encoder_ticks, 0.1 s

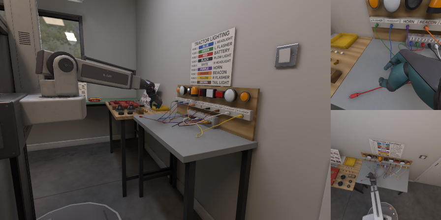R joints -14 81 49 19 -41 33, 667 239 881, 0 62 -78, 96 -22 -18, 11, tips 15 27 122, 15 68 123, 6 36 87, -8 31 78, -18 32 70. Torso joints 633. Base. Camera 20 -864 1074, 56 81 -17, 83 -56 2
1887,2967,49,2262,1583,2425,11,15,27,122,15,68,123,6,36,87,-8,31,78,-18,32,70,633,0,0,2048

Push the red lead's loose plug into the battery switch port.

1873,2933,36,2376,1633,2259,10,15,27,122,15,68,123,6,36,87,-8,31,78,-18,32,71,633,0,0,2048
